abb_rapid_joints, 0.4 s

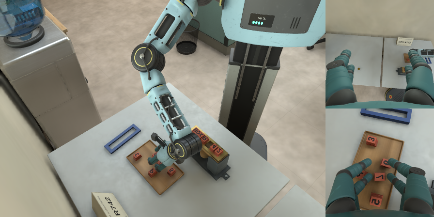R joints 44 35 -80 75 41 -96 -115, 412 -319 47, -17 -54 -82, -95 30 0, 32, tips 19 -24 131, 19 24 131, -19 24 131, -19 -24 131. L joints 64 64 -27 135 -98 80 -58, 449 158 555, 66 -44 -61, -54 -84 1, 112, tips 19 66 131, 19 -66 131, -19 -66 131, -19 66 131. Torso joints 793. Base. Camera 863 -133 882, -63 -20 -75, -25 97 -6
T_ROB_R: MoveAbsJ [44.1,35.0,-80.3,75.3,41.2,-96.1,-115.1], vmax, fine, tool0;
T_ROB_R: g_MoveTo 32.0;
T_ROB_R: Set_thumb [18.6,-24.0,131.1];
T_ROB_R: Set_index [18.6,24.2,130.6];
T_ROB_R: Set_middle [-18.6,23.7,131.2];
T_ROB_R: Set_ring [-18.6,-24.4,130.9];
T_ROB_L: MoveAbsJ [64.0,64.3,-27.1,135.3,-98.1,80.5,-58.1], vmax, fine, tool0;
T_ROB_L: g_MoveTo 111.7;
T_ROB_L: Set_thumb [18.6,66.1,131.0];
T_ROB_L: Set_index [18.6,-66.2,131.0];
T_ROB_L: Set_middle [-18.6,-66.2,131.0];
T_ROB_L: Set_ring [-18.6,66.2,131.0];
Set_torso [793.2];
Set_base [0.0,0.0,0.0];

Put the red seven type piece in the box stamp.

T_ROB_R: MoveAbsJ [43.7,34.4,-80.5,74.0,40.9,-95.0,-115.2], vmax, fine, tool0;
T_ROB_R: g_MoveTo 31.7;
T_ROB_R: Set_thumb [18.6,-23.3,131.2];
T_ROB_R: Set_index [18.6,23.5,130.6];
T_ROB_R: Set_middle [-18.6,23.6,131.2];
Set_base [-0.1,0.1,0.0];
